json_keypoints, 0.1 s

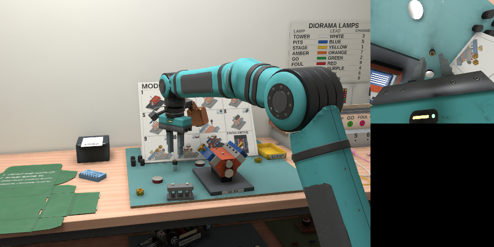R 711 503 85, -1 0 -100, 51 86 -1, 33. Camera -433 289 473, 96 15 -24, 15 -99 -1
{"arm": {"points": [712.1, 503.5, 204.5, 697.8, 480.4, 84.7, 724.9, 525.9, 84.3]}}

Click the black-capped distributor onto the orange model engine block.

{"arm": {"points": [711.1, 505.6, 194.8, 696.9, 482.4, 75.0, 724.0, 527.9, 74.6]}}
